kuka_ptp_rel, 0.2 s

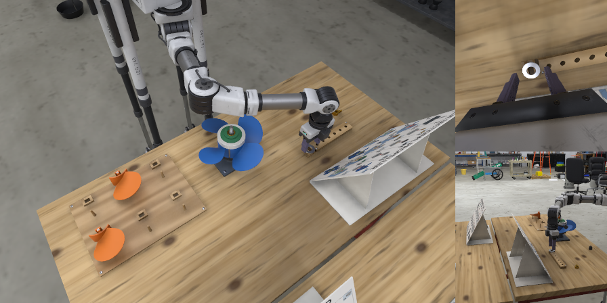R joints 21 92 -94 82 -87 86 -120, 796 199 49, 0 1 -100, -1 100 1, 53. Torso joints 639. Base. Camera 1177 -411 952, -48 32 -82, 57 82 -1

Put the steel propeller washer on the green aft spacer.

PTP_REL {A1 -0.11, A2 -0.79, A3 -0.69, A4 -0.33, A5 -0.67, A6 -0.79, A7 -0.19}
